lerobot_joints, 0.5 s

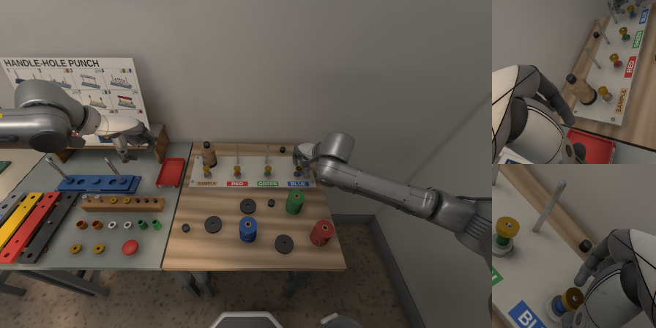R joints 38 51 -56 113 30 -64 53, 632 -199 60, 0 0 -100, 96 28 0, 21, tips 15 25 122, 17 77 123, 7 47 78, -11 44 69. L joints 84 92 -98 131 79 -30 17, 549 299 223, 0 0 -100, -70 71 0, 12, tips 16 -31 122, 18 -71 123, 7 -47 80, -11 -43 71. Torso joints 752. Base. Head 0 48. Camera 134 1 648, 67 0 -75, 0 -100 0
{"right_j1.pos": 37.7, "right_j2.pos": 51.2, "right_j3.pos": -55.9, "right_j4.pos": 113.1, "right_j5.pos": 30.4, "right_j6.pos": -63.9, "right_j7.pos": 52.7, "right_grip.pos": 20, "right_thumb_x.pos": 15.5, "right_thumb_y.pos": 25.0, "right_thumb_z.pos": 122.1, "right_index_x.pos": 17.4, "right_index_y.pos": 76.7, "right_index_z.pos": 123.2, "right_middle_x.pos": 6.9, "right_middle_y.pos": 47.5, "right_middle_z.pos": 77.7, "right_ring_x.pos": -10.6, "right_ring_y.pos": 44.4, "right_ring_z.pos": 68.9, "left_j1.pos": 84.0, "left_j2.pos": 91.6, "left_j3.pos": -97.5, "left_j4.pos": 131.0, "left_j5.pos": 78.7, "left_j6.pos": -30.4, "left_j7.pos": 17.2, "left_grip.pos": 12, "left_thumb_x.pos": 16.4, "left_thumb_y.pos": -30.8, "left_thumb_z.pos": 122.0, "left_index_x.pos": 17.9, "left_index_y.pos": -71.4, "left_index_z.pos": 123.3, "left_middle_x.pos": 7.0, "left_middle_y.pos": -47.1, "left_middle_z.pos": 80.4, "left_ring_x.pos": -10.8, "left_ring_y.pos": -43.3, "left_ring_z.pos": 71.3, "t1.pos": 751.6, "forward.pos": 0.0, "left.pos": 0.0, "turn_left.pos": 0.0, "pan.pos": -0.1, "tilt.pos": 48.0}

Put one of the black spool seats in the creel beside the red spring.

{"right_j1.pos": 39.7, "right_j2.pos": 51.4, "right_j3.pos": -54.6, "right_j4.pos": 118.5, "right_j5.pos": 32.9, "right_j6.pos": -69.0, "right_j7.pos": 55.0, "right_grip.pos": 31, "right_thumb_x.pos": 13.5, "right_thumb_y.pos": 15.9, "right_thumb_z.pos": 125.6, "right_index_x.pos": 16.1, "right_index_y.pos": 85.6, "right_index_z.pos": 126.8, "right_middle_x.pos": 6.9, "right_middle_y.pos": 47.3, "right_middle_z.pos": 80.5, "right_ring_x.pos": -10.6, "right_ring_y.pos": 43.7, "right_ring_z.pos": 71.2, "left_j1.pos": 84.0, "left_j2.pos": 91.6, "left_j3.pos": -97.5, "left_j4.pos": 131.0, "left_j5.pos": 78.8, "left_j6.pos": -30.4, "left_j7.pos": 17.2, "left_grip.pos": 12, "left_thumb_x.pos": 16.3, "left_thumb_y.pos": -30.8, "left_thumb_z.pos": 122.0, "left_index_x.pos": 17.8, "left_index_y.pos": -71.2, "left_index_z.pos": 123.3, "left_middle_x.pos": 6.2, "left_middle_y.pos": -47.2, "left_middle_z.pos": 80.3, "left_ring_x.pos": -10.8, "left_ring_y.pos": -43.3, "left_ring_z.pos": 70.7, "t1.pos": 751.5, "forward.pos": 0.1, "left.pos": 0.0, "turn_left.pos": 0.0, "pan.pos": -0.1, "tilt.pos": 48.0}
